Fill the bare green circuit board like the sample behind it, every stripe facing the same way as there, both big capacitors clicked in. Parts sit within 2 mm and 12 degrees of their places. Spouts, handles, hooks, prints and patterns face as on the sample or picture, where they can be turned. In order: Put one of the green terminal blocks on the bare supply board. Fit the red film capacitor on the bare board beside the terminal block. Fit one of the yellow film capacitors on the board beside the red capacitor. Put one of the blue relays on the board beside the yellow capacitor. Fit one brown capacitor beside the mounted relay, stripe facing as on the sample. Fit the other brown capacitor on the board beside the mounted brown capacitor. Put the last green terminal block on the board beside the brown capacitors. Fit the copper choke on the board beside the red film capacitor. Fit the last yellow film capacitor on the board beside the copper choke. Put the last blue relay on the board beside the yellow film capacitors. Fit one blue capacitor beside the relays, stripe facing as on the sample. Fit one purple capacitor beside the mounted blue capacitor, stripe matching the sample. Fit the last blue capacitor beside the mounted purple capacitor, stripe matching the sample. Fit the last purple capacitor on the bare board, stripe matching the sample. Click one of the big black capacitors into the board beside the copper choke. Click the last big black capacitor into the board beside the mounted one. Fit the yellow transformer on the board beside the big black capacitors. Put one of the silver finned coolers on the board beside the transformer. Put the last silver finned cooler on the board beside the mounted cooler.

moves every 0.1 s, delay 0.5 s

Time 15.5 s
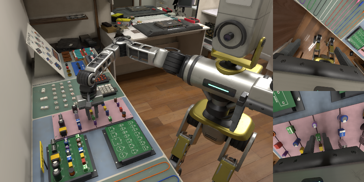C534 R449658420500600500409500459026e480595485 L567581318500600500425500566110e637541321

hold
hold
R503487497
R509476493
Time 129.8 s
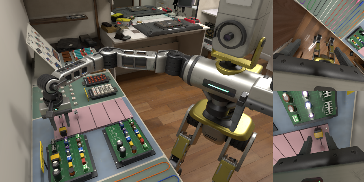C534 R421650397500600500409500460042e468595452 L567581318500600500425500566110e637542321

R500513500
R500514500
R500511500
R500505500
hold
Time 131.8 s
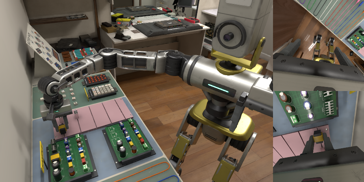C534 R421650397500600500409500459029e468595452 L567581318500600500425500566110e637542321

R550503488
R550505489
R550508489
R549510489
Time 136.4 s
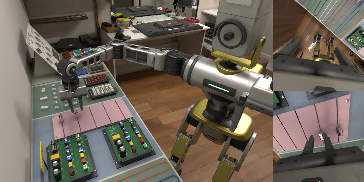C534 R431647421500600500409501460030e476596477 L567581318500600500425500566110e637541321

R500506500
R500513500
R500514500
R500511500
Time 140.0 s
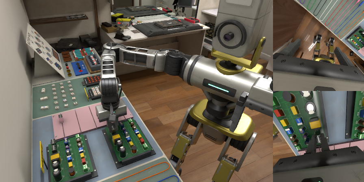C534 R476650393500600500409500460015e471594464 L567581318500600500425500566110e637541321

hold
R500501500500500500510
R500501500500500500508
hold
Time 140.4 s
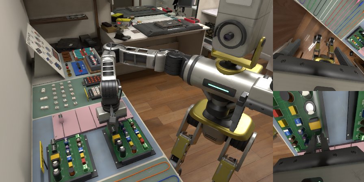C534 R476652393500600501409500460015e471595464 L567581318500600500425500566110e637541321

hold
R499493500
R498481501
R490472504
R476471509
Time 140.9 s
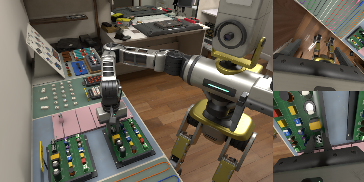C534 R476652393500600500409500460023e471595464 L567581318500600500425500566110e637541321

R463479513500500500503
R455490516
R452499517
R452503518
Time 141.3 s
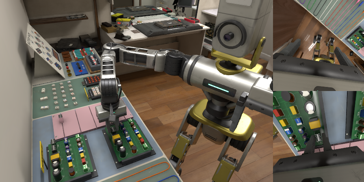C534 R476649393500600500409500459023e471594465 L567581318500600500425500566110e637541321

R452505518
R452507518
R452508517500500501503e499497495
R452508517
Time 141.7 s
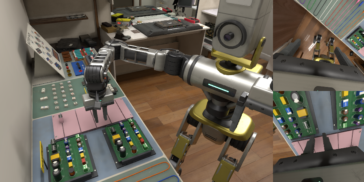C534 R461639398500600500409500459026e472593469 L567581318500600500425500566110e637541321

R453508516
R455511516
R464511512
R478512507
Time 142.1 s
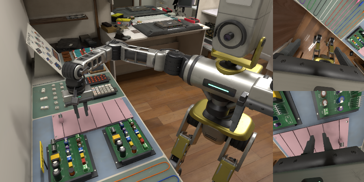C534 R440641406500600500409501460026e473594470 L567581318500600500425500566110e637541321

R489510503
R495505501
hold
hold
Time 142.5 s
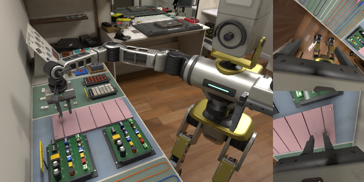C534 R419645414500600500409500460029e471594464 L567581318500600500425500566110e637542321

hold
hold
R500507500
R500514500
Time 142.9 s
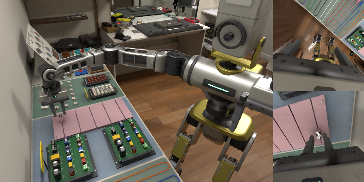C534 R413649416500600500409500459029e470595460 L567581318500600500425500566110e637542321

R500515501
R500510500
R500505500
R500502500
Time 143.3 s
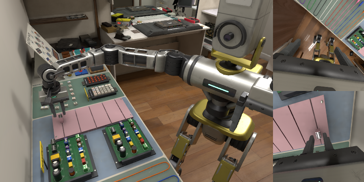C534 R412649416499600500409500459029e470595460 L567581318500600500425500566110e637542321

hold
R500500500500500500471
hold
hold
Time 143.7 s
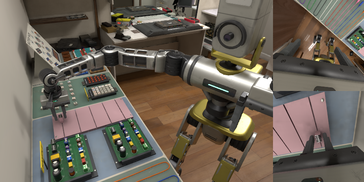C534 R413655416500600500409500459029e470596460 L567581318500600500425500566110e637542321

hold
hold
hold
R507491498
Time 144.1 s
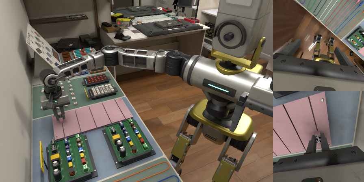C534 R413655416500600500409500459015e470597460 L567581318500600500425500566110e637542321

R517484495
R533485493
R543489490500500499500
R548493488
R550495487
R550496488
R550497488
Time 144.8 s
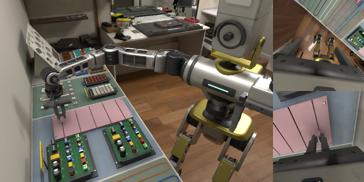C534 R416652415499600500409499459015e470596463 L567581318500600500425500566110e637542321

R550498488
R549499487
R548500488
R544502489e499497496
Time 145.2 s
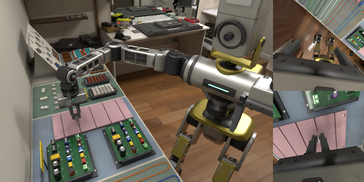C534 R436648410499600500409499459015e473595471 L567581318500600500425500566110e637542321

R531505492e498498496
R517508495e499499497
R507507498
R502502499
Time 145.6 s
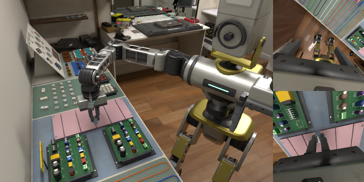C534 R458647404499600500409499459015e475596474 L567581318500600500425500566110e637542321

hold
hold
hold
R500502500
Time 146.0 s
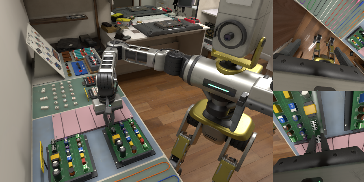C534 R472649401500600500409500459015e474595473 L567581318500600500425500566110e637541321

R500504500
R500506500
R500507500
R500505500
hold
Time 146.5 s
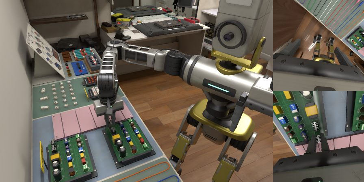C534 R472650401500600500409500459015e474595473 L567581318500600500425500566110e637541321

hold
R500501500500500500510
R500501500500500500508
hold
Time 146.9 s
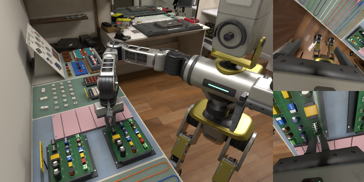C534 R472652401500600500409500459015e474595473 L567581318500600500425500566110e637541321

hold
R500498500
R500487500
R501473498
R506463492
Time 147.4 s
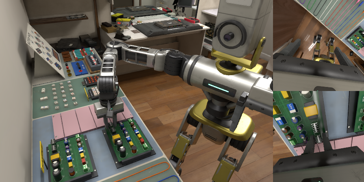C534 R472652401500600500409500459023e474595472 L567581318500600500425500566110e637541321

R513459484500500500540
R521464474500500500540
R526471467500500500540
R528476465500500500540e492483459
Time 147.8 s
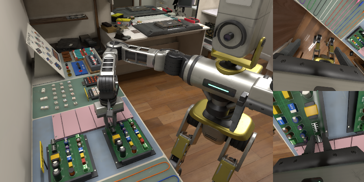C534 R473650401500600500409500459023e474595473 L567581318500600500425500566110e637541321

R526479467500500500540e496481459
R517481478500500500512
R508483489
R503490496
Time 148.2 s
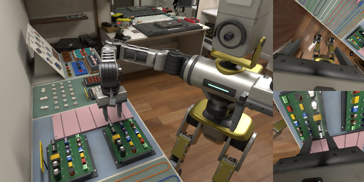C534 R478634394500600500409500459059e471591464 L567581318500600500425500566110e637541321

R501497499
hold
hold
hold
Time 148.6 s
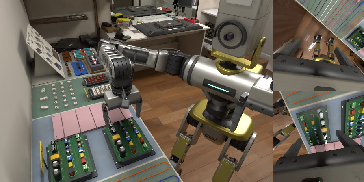C534 R488624380499600500409500459110e469583448 L567581318500600500425500566110e637541321

hold
hold
hold
hold
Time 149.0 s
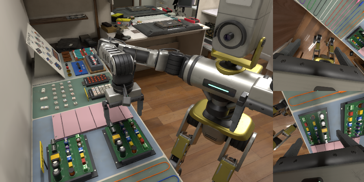C534 R489621379500600500409500459110e469582447 L567581318500600500425500566110e637541321

hold
hold
hold
hold
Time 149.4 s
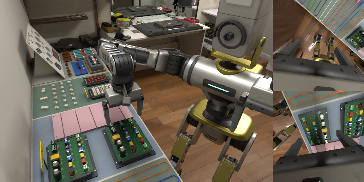C534 R489621379500600500409500459110e469582447 L567581318500600500425500566110e637542321

hold
hold
hold
hold
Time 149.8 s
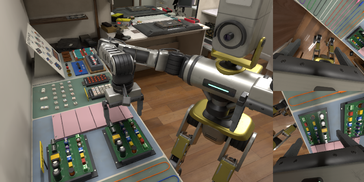C534 R489621379500600500409500459110e469582447 L567581318500600500425500566110e637542321

done
